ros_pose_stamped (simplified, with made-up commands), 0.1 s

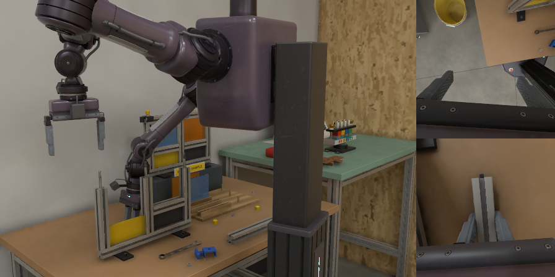R 539 -88 739, 5 20 -98, 97 -25 0, 30. L 363 306 1115, -1 0 -100, -50 -87 0, 110. Base. Camera -467 1083 1344, 49 -85 -19, -86 -50 -1
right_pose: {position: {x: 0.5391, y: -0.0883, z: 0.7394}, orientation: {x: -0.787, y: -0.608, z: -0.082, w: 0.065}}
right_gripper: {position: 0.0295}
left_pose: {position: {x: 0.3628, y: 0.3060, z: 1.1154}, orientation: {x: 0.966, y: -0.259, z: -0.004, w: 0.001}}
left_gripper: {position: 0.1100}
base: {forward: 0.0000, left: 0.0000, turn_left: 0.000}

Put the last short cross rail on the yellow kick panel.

right_pose: {position: {x: 0.5384, y: -0.0873, z: 0.7569}, orientation: {x: -0.787, y: -0.608, z: -0.081, w: 0.065}}
right_gripper: {position: 0.0004}
left_pose: {position: {x: 0.3627, y: 0.3058, z: 1.1156}, orientation: {x: 0.966, y: -0.259, z: -0.004, w: 0.000}}
base: {forward: 0.0001, left: 0.0001, turn_left: 0.000}
